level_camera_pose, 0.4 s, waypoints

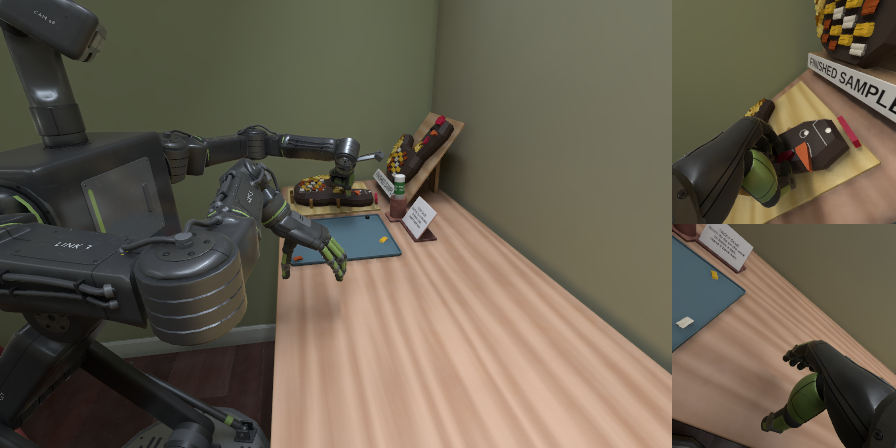R -62 374 607, -1 100 0, 100 1 7, 88, tips 15 -5 124, 21 98 125, 4 98 126, -12 99 122, -28 99 105. L 21 412 1156, -2 99 13, 13 14 -98, 4, tips 18 -33 106, 18 -60 108, 6 -45 65, -10 -41 57, -22 -41 52. Base. Camera 461, -2 41 91, 100 4 0
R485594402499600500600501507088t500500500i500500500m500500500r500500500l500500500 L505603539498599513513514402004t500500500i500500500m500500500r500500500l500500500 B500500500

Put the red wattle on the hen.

R485594402499600500600500507088m500501499r500501500l500501500 L505603540497599513513514402000t499498499i501503498r501501500
